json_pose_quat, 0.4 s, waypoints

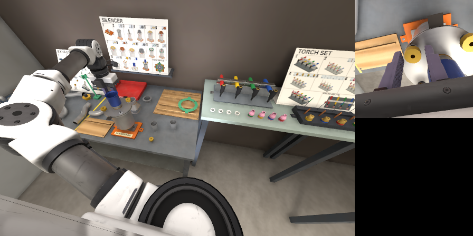R 673 445 212, -1 0 -100, 1 -100 0, 35. Base. Head 11 49. Camera 247 15 609, 65 13 -75, 20 -98 0
{"arm": {"position": [0.673, 0.445, 0.212], "rotation": [0.001, -1.000, -0.006, 0.003], "gripper": 0.035}, "base": [0.000, 0.000, 0.000], "head": [0.199, 0.848]}

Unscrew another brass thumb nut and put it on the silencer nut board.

{"arm": {"position": [0.675, 0.447, 0.222], "rotation": [0.002, -0.994, 0.111, 0.003]}, "head": [0.198, 0.848]}
